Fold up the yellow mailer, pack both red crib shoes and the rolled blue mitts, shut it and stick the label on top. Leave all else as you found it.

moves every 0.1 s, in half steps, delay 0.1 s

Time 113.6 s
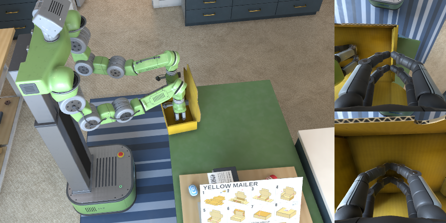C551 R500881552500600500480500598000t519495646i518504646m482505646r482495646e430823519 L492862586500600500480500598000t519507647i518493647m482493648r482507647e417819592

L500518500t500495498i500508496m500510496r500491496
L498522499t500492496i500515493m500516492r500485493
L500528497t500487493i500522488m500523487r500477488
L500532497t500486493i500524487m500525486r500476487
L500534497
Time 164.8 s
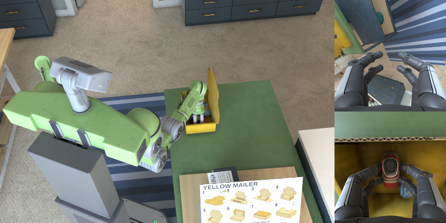C551 R525879546500600500491500600033t519476647i518525647m482526646r482475646e490807477 L361848586557582507420553529032t518524646i518476647m482476646r482524646e357808512

Rt500498500i500502500m500502500r500498500
Rt500497500i500503500m500503500r500497500
Rt500491500i500508500m500508500r500492500
Rt500486500i500513500m500513500r500486500
Rt500487500i500513500m500513500r500487500
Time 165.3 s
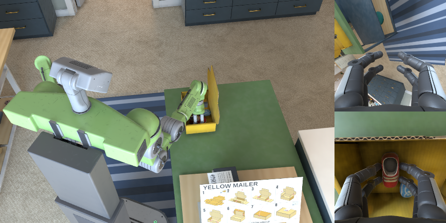C551 R525879546500600500491500600046t519469647i518530647m482531646r482469646e490808477 L361847586557582507420553529032t518524646i518476647m482476646r482524646e357808512

hold
Rt500496500
hold
hold
Re500504503 Le500492503
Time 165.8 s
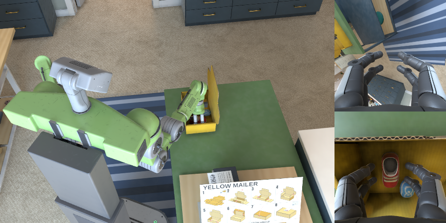C551 R525879546500600500491500600067t519458647i518541647m482542646r482458646e490808477 L361848586557582507420553529032t518524646i518476647m482476646r482524646e357808512

hold
R500500497
R500484497
R500460497
R501440498
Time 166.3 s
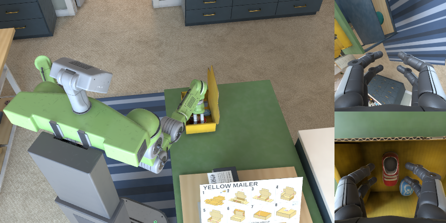C551 R525874546500600501491500600068t519458647i518541647m482542646r482458646e490807477 L361848586557582507420553529032t518524646i518476647m482476646r482524646e357808512

R501428498e502468504
R502424494499498502500e502476504 Le500492503
R506424487497496500500e503474502
R515440466494486498500
R527464437487472494500
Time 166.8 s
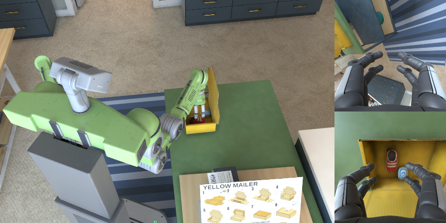C551 R526855543501600499486501599068t519458647i518541647m482542646r482458646e490801475 L361847587557582507420553529032t518524646i518476647m482476646r482524646e357807512

R536488416482462494500
R541502407481458495500
R541510403478458495500
R543510404478458495500
R545510405480464497500
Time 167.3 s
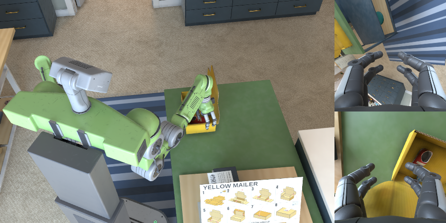C551 R537853518510598484451519585068t519458647i518541647m482542646r482458646e488804465 L361847586557582507420553529032t518524646i518476647m482476646r482524646e357807512

R548508408481472498500
R552506409484484498500
R557504412488496496500
R561502416493508492500e513516477 Le500492503
R569498419497522490500
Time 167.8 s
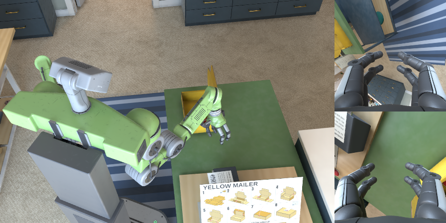C551 R552854494515595474443530577068t519458647i518541647m482542646r482458646e490810456 L361848586557582507420553529032t518524646i518476647m482476646r482524646e357807512

R572496425502536488500
R576494430506548487500
R579496432508556483500
R581496434509560479500
R582498435509564476500
